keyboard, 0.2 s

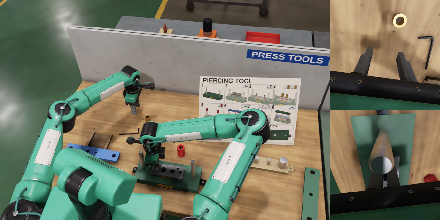R -110 1169 799, 0 100 0, 11 0 99, 9. L -211 1173 1140, 0 100 -1, -23 -1 -97, 47. Base. Camera 1231, -4 72 69, 100 6 0

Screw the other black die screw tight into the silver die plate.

R> w1 e2 x9
